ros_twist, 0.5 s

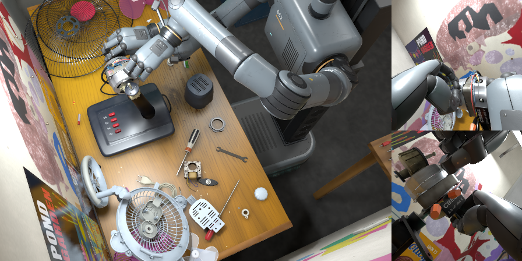R 678 -88 393, 84 -8 -54, 54 18 82, 0, tips 15 45 121, 24 50 124, 6 49 121, -14 43 56. L 627 16 435, 53 4 -85, -66 -61 -44, 0, tips 18 -39 107, 24 -51 109, 6 -44 68, -13 -41 61. Base. Camera 675 587 1384, -16 -35 -93, -94 33 4

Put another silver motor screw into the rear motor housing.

right_twist: {linear: {x: 0.000, y: 0.000, z: 0.000}, angular: {x: 0.00, y: 0.00, z: 0.00}}
right_gripper: {position: 0.000}
right_thumb: {thumb_x: 0.000, thumb_y: 0.000, thumb_z: 0.000}
right_index: {index_x: 0.000, index_y: 0.000, index_z: 0.000}
right_middle: {middle_x: 0.000, middle_y: 0.000, middle_z: 0.000}
right_ring: {ring_x: 0.000, ring_y: 0.000, ring_z: 0.000}
left_twist: {linear: {x: 0.000, y: -0.002, z: 0.000}, angular: {x: 0.00, y: 0.00, z: 0.00}}
left_gripper: {position: 0.000}
left_thumb: {thumb_x: -0.004, thumb_y: 0.002, thumb_z: 0.001}
left_index: {index_x: 0.000, index_y: -0.002, index_z: 0.002}
left_middle: {middle_x: 0.000, middle_y: 0.000, middle_z: 0.005}
left_ring: {ring_x: 0.000, ring_y: 0.001, ring_z: 0.005}
cmd_vel: {linear: {x: 0.000, y: 0.000}, angular: {z: 0.000}}
